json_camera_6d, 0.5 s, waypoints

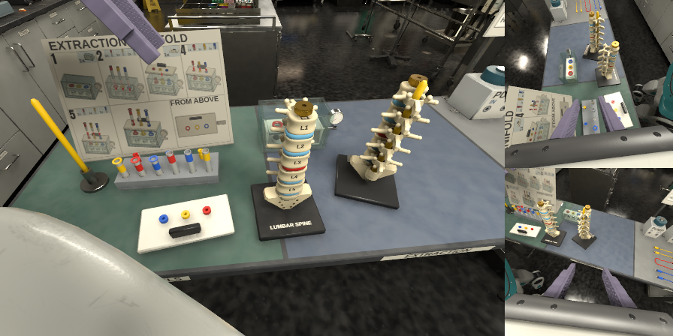R 412 32 108, -15 11 98, 97 -19 17, 65. L -158 -191 357, 53 53 66, 13 72 -68, 46. Base. Head 30 46. Camera 442, 0 -69 -72
{"right": {"position": [0.412, 0.032, 0.108], "rotation": [-0.211, -0.974, 0.080, 0.966, -0.195, 0.172], "gripper": 0.065}, "left": {"position": [-0.158, -0.191, 0.357], "rotation": [0.838, -0.446, -0.315, 0.131, 0.724, -0.677], "gripper": 0.046}, "base": [0.000, 0.000, 0.000], "head": [0.524, 0.807]}

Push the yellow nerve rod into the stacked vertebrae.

{"right": {"position": [0.412, 0.032, 0.108], "rotation": [-0.211, -0.974, 0.081, 0.966, -0.195, 0.171], "gripper": 0.065}, "left": {"position": [-0.210, -0.214, 0.380], "rotation": [0.601, -0.796, -0.078, 0.658, 0.547, -0.517], "gripper": 0.046}, "base": [0.000, 0.000, 0.000], "head": [0.524, 0.807]}
